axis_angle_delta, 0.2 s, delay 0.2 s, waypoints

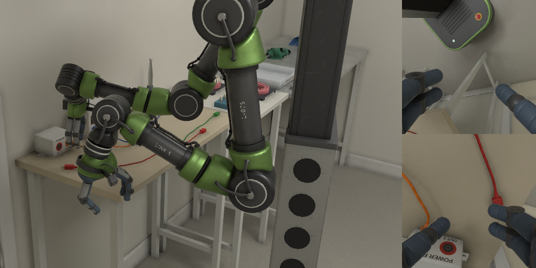R 599 -189 81, 5 0 -100, -12 99 0, 42, tips 0 -30 145, 12 29 146, -12 29 146. L 330 212 126, -15 -30 -94, 69 65 -32, 59, tips 0 39 145, 12 -37 147, -12 -37 147. Base. Camera -80 1243 769, 18 -91 -39, -98 -21 5

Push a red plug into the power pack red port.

right position: 0.0 5.0 -3.6; rotation: 0.04 -0.09 1.00 9.5; gripper: 4.2; index: 0.0 0.1 0.1; middle: 0.0 0.1 0.0
left position: 0.1 0.0 0.0; rotation: -0.09 -0.32 0.94 0.7; gripper: 5.9; thumb: 0.0 0.0 0.0; index: 0.0 0.0 0.0; middle: 0.0 0.0 0.0
base: 0.0 0.0 0.0
